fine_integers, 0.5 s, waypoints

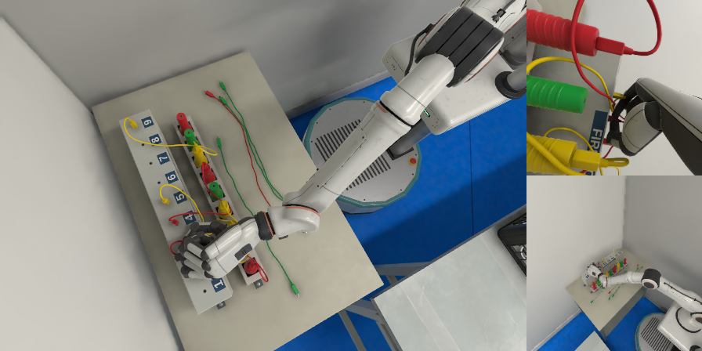R 946 149 164, 68 -64 -35, 72 66 21, 0, tips 23 53 154, 26 79 157, 9 64 88, -15 62 79, -32 60 72. Base. Camera 849 273 891, -20 -25 -95, -89 45 7
94634,14935,16406,9155,17166,-3508,0,2273,5329,15361,2583,7922,15705,911,6411,8846,-1458,6157,7931,-3153,5970,7189,0,0,0

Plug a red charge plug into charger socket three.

94527,14606,14511,8797,17577,-4126,0,2802,7573,14187,3122,5591,14196,912,6410,8856,-1478,6178,7926,-3085,5962,7191,-3,-10,-1
